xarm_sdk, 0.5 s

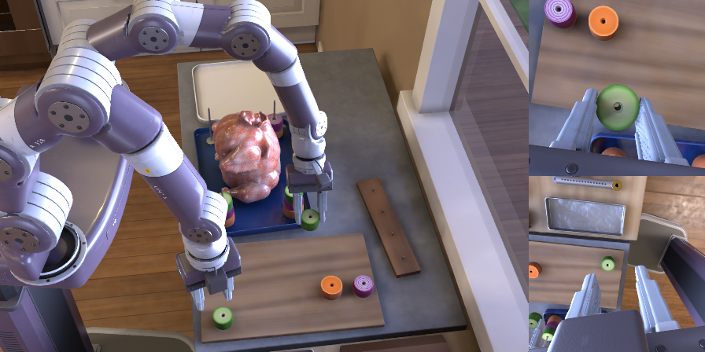R 334 -203 1134, 0 0 -100, -89 -45 0, 40. L 504 133 936, 7 -38 -92, -99 -17 -1, 42. Base. Camera 465 -837 2195, -4 65 -76, 100 7 0
right.set_servo_cartesian([334.4, -202.9, 1133.8, -179.7, 0.0, -63.3])
right.set_gripper_position(362)
left.set_servo_cartesian([503.6, 132.8, 935.8, -179.7, -22.5, -80.5])
left.set_gripper_position(377)
base.move(0.0, 0.0, 0.0)

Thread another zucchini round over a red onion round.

right.set_servo_cartesian([334.2, -202.6, 1134.0, -179.7, -0.1, -63.3])
left.set_servo_cartesian([521.2, 279.7, 968.1, -179.8, -21.9, -70.2])
left.set_gripper_position(355)
base.move(0.0, -0.2, 0.0)
